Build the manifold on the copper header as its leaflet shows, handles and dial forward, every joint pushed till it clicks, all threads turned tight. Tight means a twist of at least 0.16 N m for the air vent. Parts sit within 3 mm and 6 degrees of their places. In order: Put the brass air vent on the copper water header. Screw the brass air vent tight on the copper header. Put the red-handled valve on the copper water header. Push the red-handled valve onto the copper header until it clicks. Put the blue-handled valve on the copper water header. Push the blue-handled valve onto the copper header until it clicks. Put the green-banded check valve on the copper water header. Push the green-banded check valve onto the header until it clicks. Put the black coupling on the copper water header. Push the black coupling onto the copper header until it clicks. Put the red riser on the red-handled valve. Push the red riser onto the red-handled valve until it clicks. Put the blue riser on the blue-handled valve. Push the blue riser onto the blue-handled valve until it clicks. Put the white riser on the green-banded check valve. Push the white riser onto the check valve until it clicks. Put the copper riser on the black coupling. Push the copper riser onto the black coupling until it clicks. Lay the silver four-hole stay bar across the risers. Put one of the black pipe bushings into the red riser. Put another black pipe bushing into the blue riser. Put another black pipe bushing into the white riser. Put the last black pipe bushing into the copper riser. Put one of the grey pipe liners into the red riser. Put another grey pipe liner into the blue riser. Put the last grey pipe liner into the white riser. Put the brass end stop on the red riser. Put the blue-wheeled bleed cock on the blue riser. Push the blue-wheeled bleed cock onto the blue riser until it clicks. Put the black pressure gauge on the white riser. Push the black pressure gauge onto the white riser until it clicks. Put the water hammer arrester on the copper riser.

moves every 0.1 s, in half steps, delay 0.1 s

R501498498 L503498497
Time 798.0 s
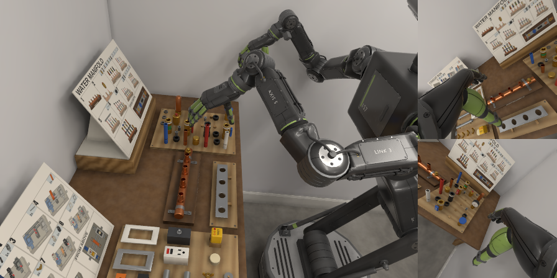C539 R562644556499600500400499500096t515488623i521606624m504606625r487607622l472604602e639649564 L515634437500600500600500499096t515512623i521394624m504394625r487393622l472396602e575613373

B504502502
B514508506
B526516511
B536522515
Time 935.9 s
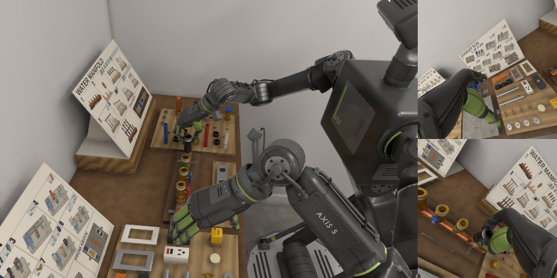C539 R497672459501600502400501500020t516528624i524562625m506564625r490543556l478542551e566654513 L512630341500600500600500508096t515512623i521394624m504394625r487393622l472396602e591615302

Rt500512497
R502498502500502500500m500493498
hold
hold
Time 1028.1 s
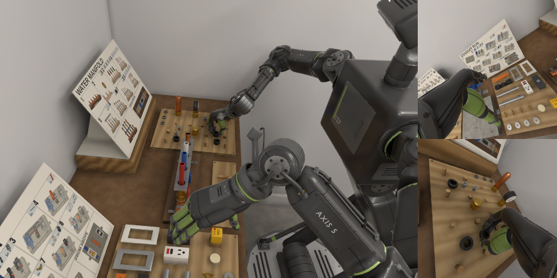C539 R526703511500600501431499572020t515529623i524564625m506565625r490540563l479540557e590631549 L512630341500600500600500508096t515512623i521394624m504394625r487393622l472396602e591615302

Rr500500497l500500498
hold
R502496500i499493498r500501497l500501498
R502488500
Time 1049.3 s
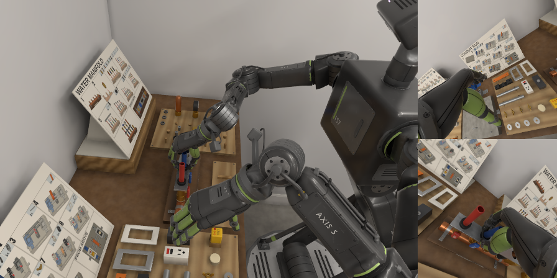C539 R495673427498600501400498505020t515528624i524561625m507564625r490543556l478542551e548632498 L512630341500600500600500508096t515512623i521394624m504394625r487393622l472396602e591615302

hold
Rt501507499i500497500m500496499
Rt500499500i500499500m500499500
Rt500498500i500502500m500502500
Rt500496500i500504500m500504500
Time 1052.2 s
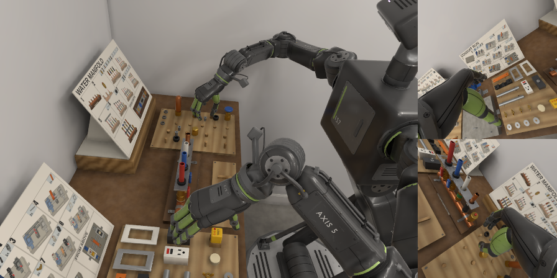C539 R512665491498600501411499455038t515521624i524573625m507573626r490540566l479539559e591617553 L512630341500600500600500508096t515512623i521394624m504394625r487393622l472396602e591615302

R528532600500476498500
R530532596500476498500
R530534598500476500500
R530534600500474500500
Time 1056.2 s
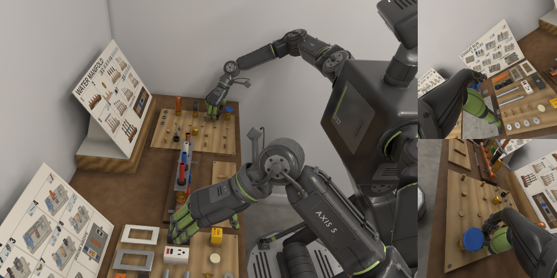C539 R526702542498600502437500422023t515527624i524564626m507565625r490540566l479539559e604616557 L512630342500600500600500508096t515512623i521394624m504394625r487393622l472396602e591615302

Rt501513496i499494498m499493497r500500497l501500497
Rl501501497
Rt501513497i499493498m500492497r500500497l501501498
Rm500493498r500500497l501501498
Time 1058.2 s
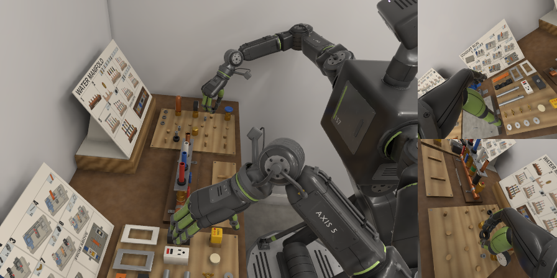C539 R519677518499600502423500437021t514528624i524563625m506564625r490542556l478542551e605611558 L512630341500600500600500508096t515512623i521394624m504394625r487393622l472396602e591615302

R470456402500524502500
R472460402500526500500
R472458404500526500500
R472458404500526502500
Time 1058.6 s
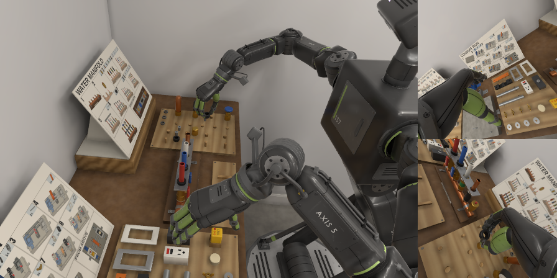C539 R512669496499600502413500451021t514528624i524563625m506564625r490542556l478542551e593616554 L512630341500600500600500508096t515512623i521394624m504394625r487393622l472396602e591615302

R472458402498526502500e410520447
R472458402498524500500
R472458404500524500500
R472458404500524500500
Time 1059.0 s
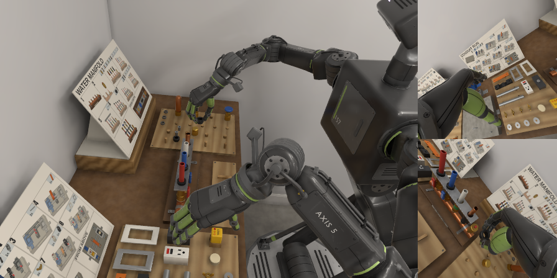C539 R506660474499600501405499469020t514528624i524563625m506564625r490542556l478542551e574621543 L512630341500600500600500508096t515512623i521394624m504394625r487393622l472396602e591615302

R472458402500524500500
R472462404500524502500
R477478415500522502500
R482498432500518500500e457496427
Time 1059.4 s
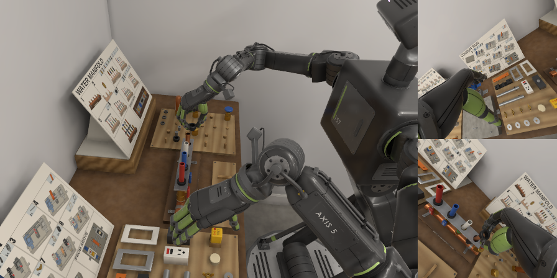C539 R499652453500600501401500487021t514528624i524563625m506564625r490542556l478542551e556622523 L512630341500600500600500508096t515512623i521394624m504394625r487393622l472396602e591615302

R490516461e477500456
R497524486
R502518500t503513497
hold
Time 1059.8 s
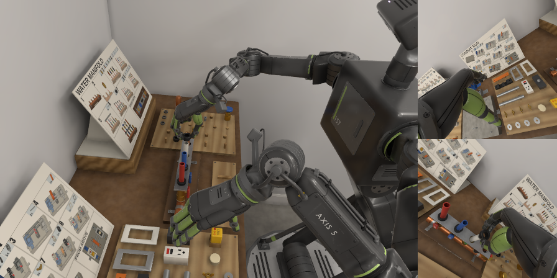C539 R496653443500600501400500495020t514528624i524563625m506564625r490542556l478542551e550622513 L512630341500600500600500508096t515512623i521394624m504394625r487393622l472396602e591615302

hold
R502498502500502500500
hold
hold
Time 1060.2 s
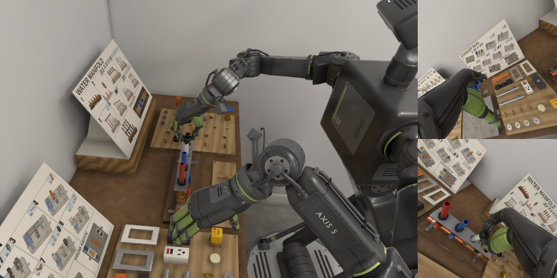C539 R496655443500600501400500495021t516528624i524563625m506564625r490542556l478542551e550623513 L512630341500600500600500508096t515512623i521394624m504394625r487393622l472396602e591615302

Rt500513496m500493497
hold
hold
hold
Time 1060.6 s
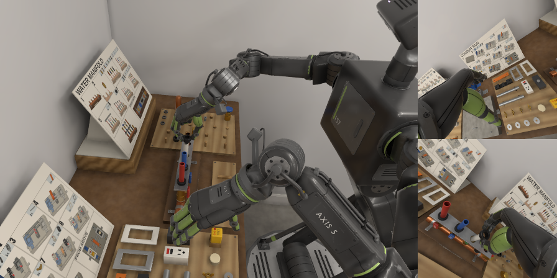C539 R496655443500600501400500496020t515528624i524563625m506564625r490542556l478542551e550623513 L512630341500600500600500508096t515512623i521394624m504394625r487393622l472396602e591615302

hold
R501498504
R501498506
hold
hold
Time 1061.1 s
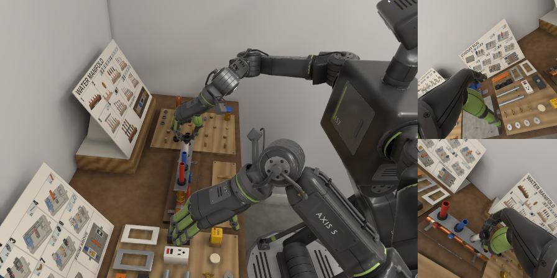C539 R496655443500600501400500496020t515528624i524563625m506564625r490542556l478542551e550623513 L512630341500600500600500508096t515512623i521394624m504394625r487393622l472396602e591615302

hold
R502500502498500502500
R502506502499500504500
R502510502499500504500
R502510502
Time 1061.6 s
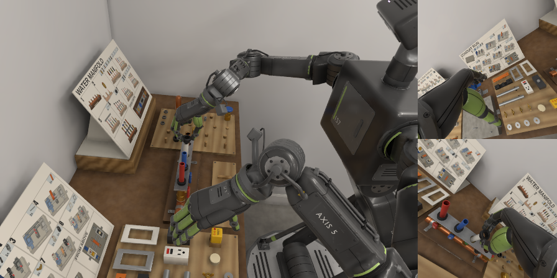C539 R496656443498600501400498495020t515528624i524563625m506564625r490542556l478542551e551623514 L512630341500600500600500508096t515512623i521394624m504394625r487393622l472396602e591615302

R502508502
R502510502
R503510504
R503508504
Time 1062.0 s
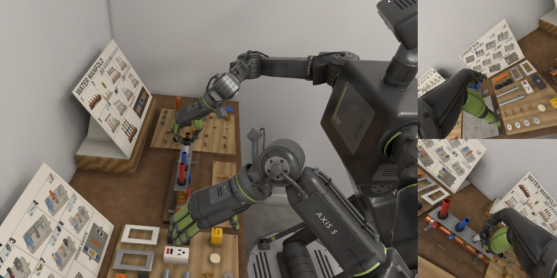C539 R496659443498600500400498495020t515528624i524563625m506564625r490542556l478542551e551625514 L512630341500600500600500508096t515512623i521394624m504394625r487393622l472396602e591615302

R502504502
hold
hold
hold
R502508502
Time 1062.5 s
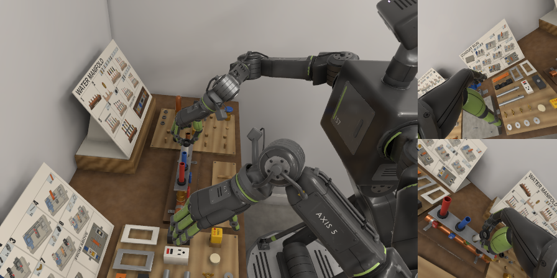C539 R496660443497600500400498495020t515528624i524563625m506564625r490542556l478542551e552626514 L512630341500600500600500508096t515512623i521394624m504394625r487393622l472396602e591615302

R502520502
R502534502
R502542502
R502540502
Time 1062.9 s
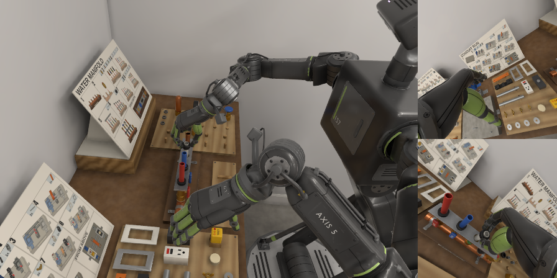C539 R496663443497600500400497495020t514528624i524563625m506564625r490542556l478542551e552628514 L512630341500600500600500508096t515512623i521394624m504394625r487393622l472396602e591615302

R502532502
R503522504
R502514502
R502506502
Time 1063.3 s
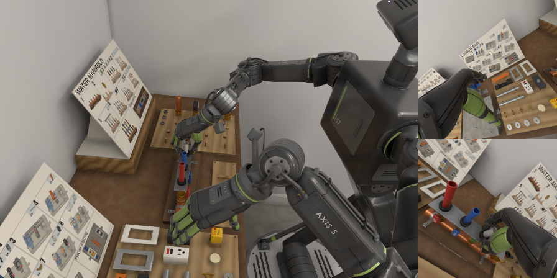C539 R496672443498600501400498495020t514528624i524563625m506564625r490542556l478542551e554632514 L512630341500600500600500508096t515512623i521394624m504394625r487393622l472396602e591615302

hold
hold
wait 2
Rt501507499i499497500m500496499
Rt500499500i500499500m500499500
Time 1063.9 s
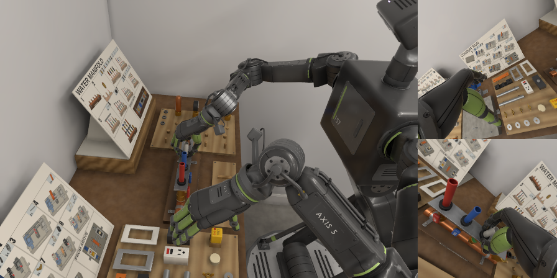C539 R496673443497600501400497495020t514528624i524563625m506564625r490542556l478542551e554632514 L512630341500600500600500508096t515512623i521394624m504394625r487393622l472396602e591615302

Rt500498500i500502500m500502500
Rt500496500i500504500m500504500
Rt500494500i500508500m500507500r500499502l500499501
Rt501496500m500506500r500497503l500500503
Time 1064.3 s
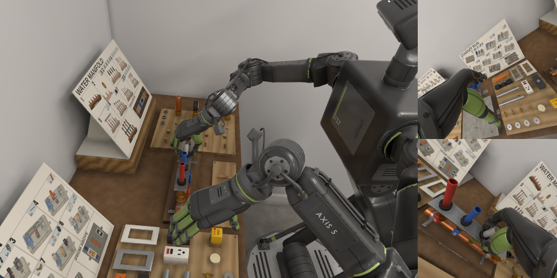C539 R496673443497600501400498495026t514526624i524566625m506567625r490542556l478542551e554632514 L512630341500600500600500508096t515512623i521394624m504394625r487393622l472396602e591615302

Rr500499506l500499503
Rm500501500r500499504l501498506
R500490502
R500476502r500500502l500500503
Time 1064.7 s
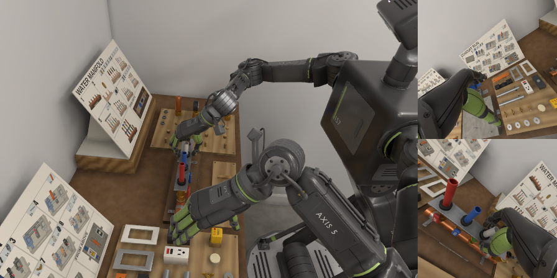C539 R496673443498600501400498495036t515522624i524572625m506573625r490540562l479540557e554632514 L512630341500600500600500508096t515512623i521394624m504394625r487393622l472396602e591615302

R502456502r500500502l500500502e492474502
R502434502r500500502
R500418510500496500500r500500502
R498410523500490500500r500500502
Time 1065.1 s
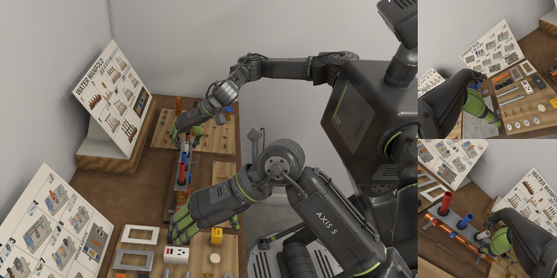C539 R496662443497600500400497495036t515522624i524572625m506573625r490540564l479539559e552627515 L512630341500600500600500508096t515512623i521394624m504394625r487393622l472396602e591615302

R494438542500480500500t500499500i500501500m500501500
R488488564500470500500
R485528577500466498500
R485544578500464498500
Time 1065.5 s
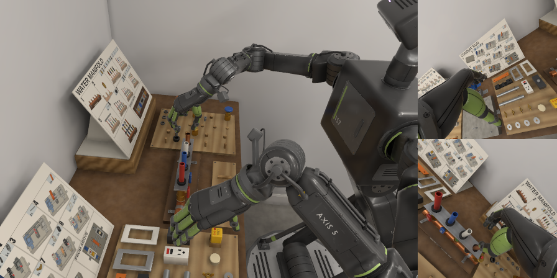C539 R494653452497600500402497481037t515521624i524573625m506573626r490540566l479539559e555622523 L512630341500600500600500508096t515512623i521394624m504394625r487393622l472396602e591615302

R485548577500462500500
R485548577500462500500
R487546576500462500500e536502536
R487546576500464500500e527504525
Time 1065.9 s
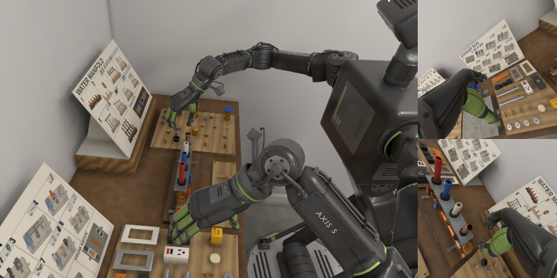C539 R490664471498600500412498452038t515521624i524573625m506574626r490540566l479539559e565624534 L512630341500600500600500508096t515512623i521394624m504394625r487393622l472396602e591615302

R485546577500464500500e519510514
R485548577500462500500e511512506
R484550575500462502500
R486558572500462502500
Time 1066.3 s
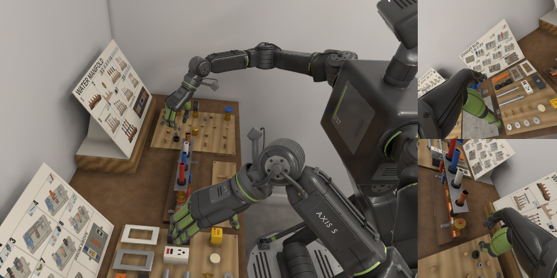C539 R486675488498600500429498430038t515521624i524573625m506574626r490540566l479539559e570626538 L512630341500600500600500508096t515512623i521394624m504394625r487393622l472396602e591615302

R490566561500468500500
R493570538500480500500
R498562521502488502500
R502548508502494502500
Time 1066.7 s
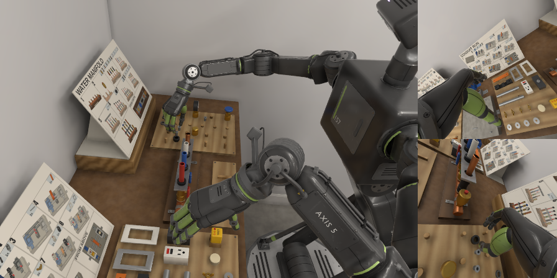C539 R484690499499600499444499417038t515521624i524573625m506574626r490540566l479539559e569632535 L512630341500600500600500508096t515512623i521394624m504394625r487393622l472396602e591615302

R500524502
R502508500
hold
hold
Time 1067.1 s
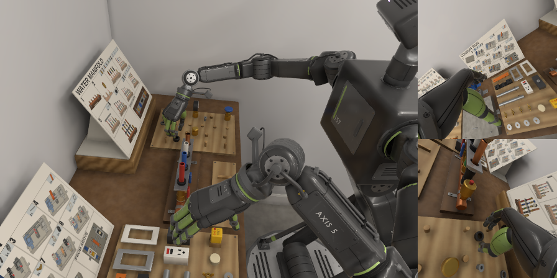C539 R484695500498600500445499416038t515521624i524573625m506574626r490540566l479539559e568635532 L512630341500600500600500508096t515512623i521394624m504394625r487393622l472396602e591615302

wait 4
R502496498
hold
hold
hold
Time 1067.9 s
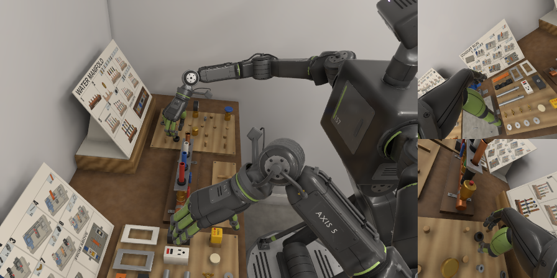C539 R484695500498600500445499417038t515521624i524573625m506574626r490540566l479539559e568635532 L512630341500600500600500508096t515512623i521394624m504394625r487393622l472396602e591615302

R502504500
R502514500
R504522499
R504528499
R502524500
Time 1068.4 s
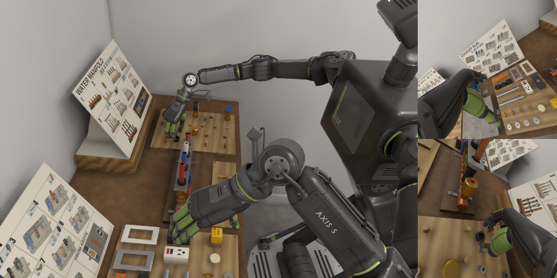C539 R484697499498600500445499417038t515521624i524573625m506574626r490540566l479539559e568636531 L512630341500600500600500508096t515512623i521394624m504394625r487393622l472396602e591615302

R502516500
R502508500
hold
hold
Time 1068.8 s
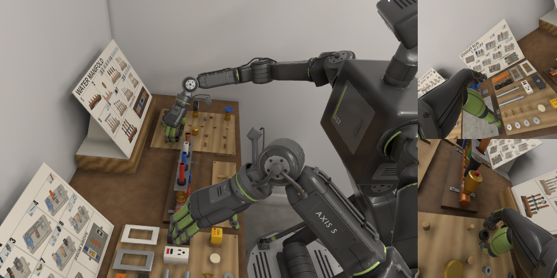C539 R484702500498600500445499416038t515521624i524573625m506574626r490540566l479539559e568638530 L512630341500600500600500508096t515512623i521394624m504394625r487393622l472396602e591615302

Rt500504500i500495500m500495500
hold
Rt500504501i500495500m500494500
Rt500503501i500495500m500494500
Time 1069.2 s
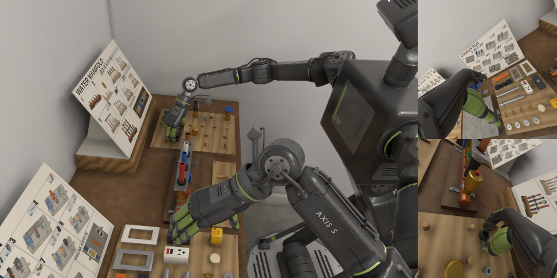C539 R484703499498600500445499416030t515524624i524569625m506569626r490540566l479539559e568638530 L512630341500600500600500508096t515512623i521394624m504394625r487393622l472396602e591615302

Rt500504500i500495500
Rt500502500i500499500m500499500
Rt500508498i499497499m500497498r500500499l500500499
Rt501512497i499495499m500494498r500500497l500500497
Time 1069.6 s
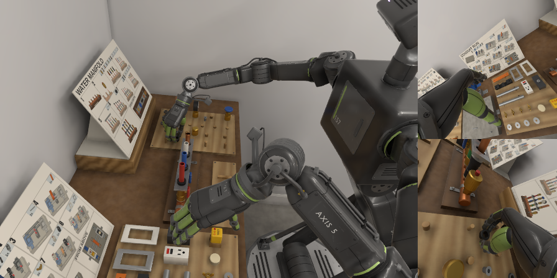C539 R484703499498600500445499416024t515526625i524565626m506565626r490540566l479539559e568638530 L512630341500600500600500508096t515512623i521394624m504394625r487393622l472396602e591615302

Rt501510497i499495499l501500497
Rt501510497m500494498r500500497
Rr500500497l501501498
Rl500500498
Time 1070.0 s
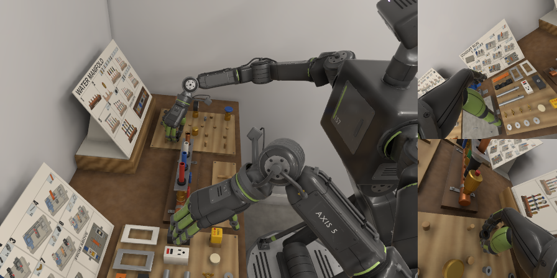C539 R484703500498600500445499417021t515529624i524564625m506564625r490540562l479539556e568638530 L512630341500600500600500508096t515512623i521394624m504394625r487393622l472396602e591615302

Rt500510498i499495498r500500497l500500498
R502496500i499494498l500500498
R502488500r500501497l500501498
R502476500502500500500t501511497i499495499l500501498
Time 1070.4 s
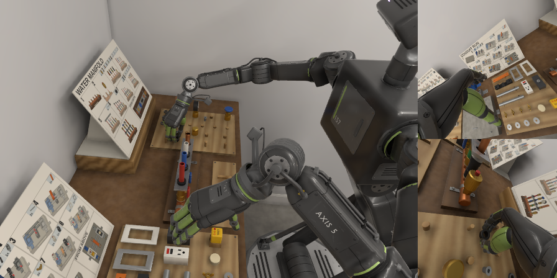C539 R484702499498600500445499416021t515528624i524563625m506564625r490540559l479540553e568638530 L512630341500600500600500508096t515512623i521394624m504394625r487393622l472396602e591615302

R502464500l500501498
R504452497500502500500r499501499e499474515
R506434491500508500500
R510418480500516500500
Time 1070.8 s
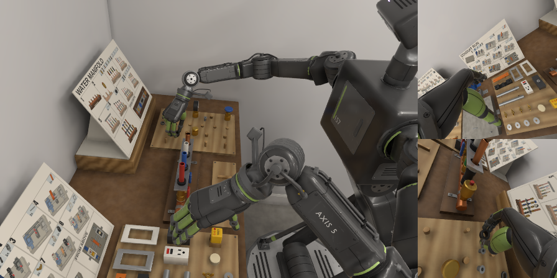C539 R484694499498600501444500417021t515528624i523564625m506564625r490541557l478541551e568634533 L512630341500600500600500508096t515512623i521394624m504394625r487393622l472396602e591615302

R515426464500526500500t501511497m500494498r500501499l500501499
R517438454500534500500t501513497i499494498m500493498
R518446449500538500500r500502499
R518450449500540498500m499493497
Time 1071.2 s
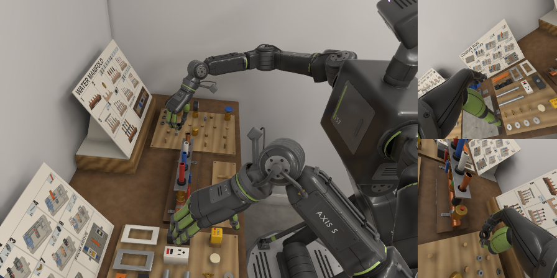C539 R487679491498600501428499431021t515528624i523564625m507564625r490542556l478542551e571628539 L512630341500600500600500508096t515512623i521394624m504394625r487393622l472396602e591615302

R518452449500538498500
R517452452500538500500
R516450450500538500500
R518450449500538500500
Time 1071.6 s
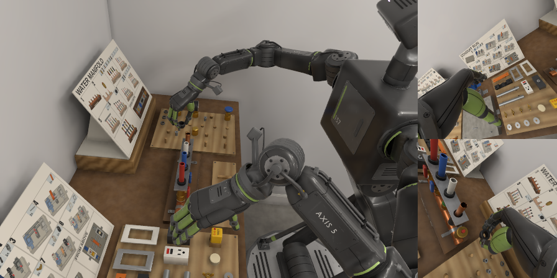C539 R490669480499600502411500454020t515528624i523563625m506564625r490543556l478542550e571624539 L512630341500600500600500508096t515512623i521394624m504394625r487393622l472396602e591615302

R518452449500538500500
R516452450500538500500
R518450449500538500500
R517454452500538500500e459484459
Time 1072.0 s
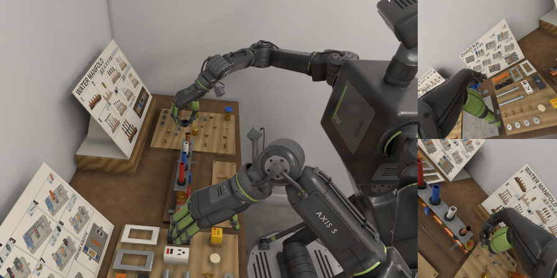C539 R494658468499600502402500481020t515528624i523563625m506564625r490543556l478542550e565622534 L512630341500600500600500508096t515512623i521394624m504394625r487393622l472396602e591615302

R516470456500534500500
R515490464500528500500
R510512480500516500500
R505522493500506500500
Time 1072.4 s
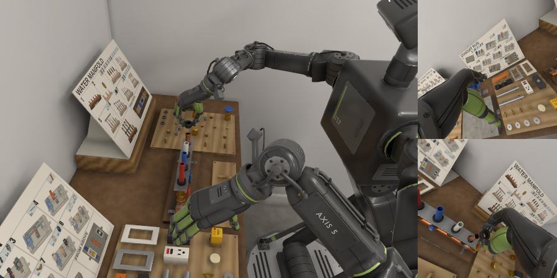C539 R497654459500600501400499504020t515528624i523563625m506564625r490543556l478542550e557621525 L512630341500600500600500508096t515512623i521394624m504394625r487393622l472396602e591615302

R502518500
R502506502t500514496
hold
hold
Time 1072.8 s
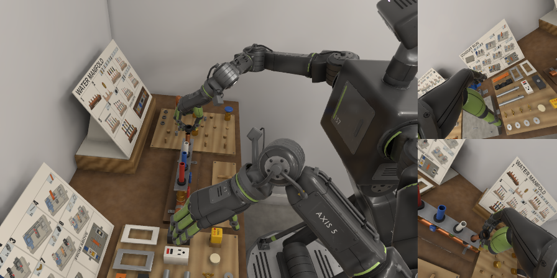C539 R497657459500600501400500505020t515528624i523563625m506564625r490543556l478542550e557622524 L512630341500600500600500508096t515512623i521394624m504394625r487393622l472396602e591615302

hold
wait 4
R503498504
hold
hold
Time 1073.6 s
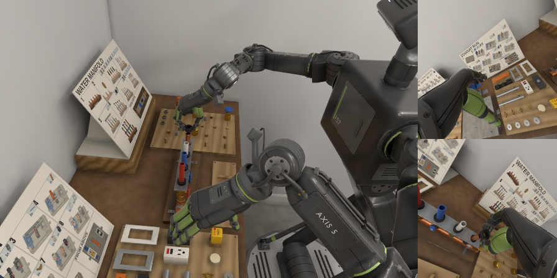C539 R497657459500600501400500505020t514529624i523563625m506564625r490543556l478542550e557622524 L512630341500600500600500508096t515512623i521394624m504394625r487393622l472396602e591615302

hold
R502500500
R502506500498500502500
R502508500499500504500
R502510502
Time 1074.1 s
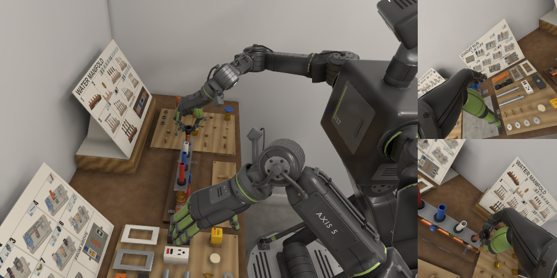C539 R497658459499600501400499505020t514529624i523563625m506564625r490543556l478542550e557623524 L512630341500600500600500508096t515512623i521394624m504394625r487393622l472396602e591615302

R502510502
R502510502
R502510502
R502510502
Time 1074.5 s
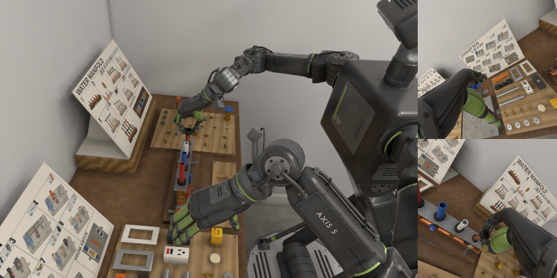C539 R497661459498600501400498505020t514529624i523563625m506564625r490543556l478542550e557624525 L512630341500600500600500508096t515512623i521394624m504394625r487393622l472396602e591615302

R502506502
hold
hold
hold
R500506502
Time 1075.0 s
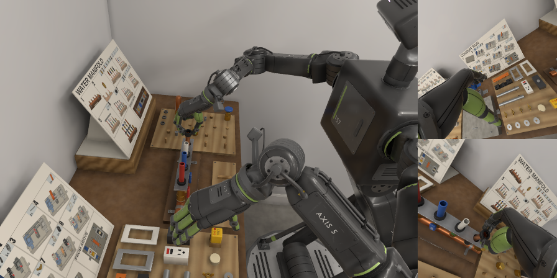C539 R497662459498600501400498505020t514529624i523564625m506564625r490543556l478542550e558625525 L512630341500600500600500508096t515512623i521394624m504394625r487393622l472396602e591615302

R500516502
R502528500498500500500
R502534500
R502532502
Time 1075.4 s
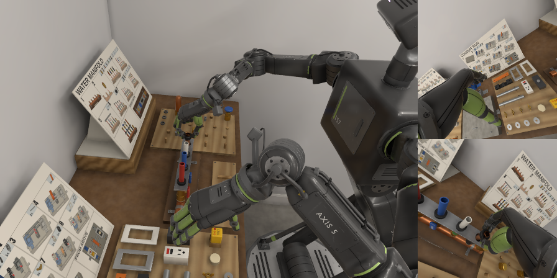C539 R497667459498600500400498505020t514529624i523563625m506564625r490543556l478542550e558627525 L512630341500600500600500508096t515512623i521394624m504394625r487393622l472396602e591615302

R502524502
R502516502
R502512502
R502506502
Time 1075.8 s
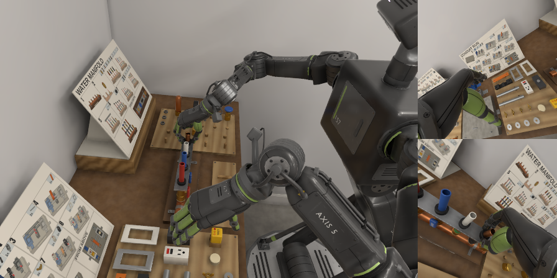C539 R497672459498600500400498505020t514529624i523564625m506564625r490543556l478542550e559630525 L512630341500600500600500508096t515512623i521394624m504394625r487393622l472396602e591615302

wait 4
Rt501507498i500497499m500497499
Rt500499500i500499500m500499500
Rt500498500i500502500m500502500
Rt500496500i500504500m500504500
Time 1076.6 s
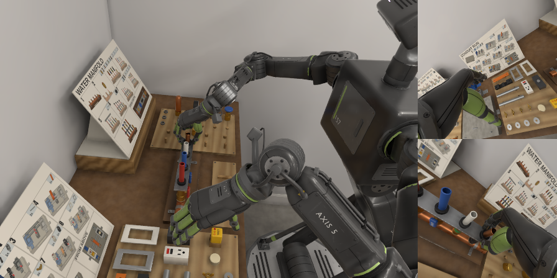C539 R497673459498600500400498505022t514527624i524564625m506565625r490543556l478542550e560630525 L512630341500600500600500508096t515512623i521394624m504394625r487393622l472396602e591615302

Rt500494500i500508500m500507500r500499502l500499501
Rt501495500r500496504l501498505
Rr500499505l500499504
Rm501501500r500499503l500500504
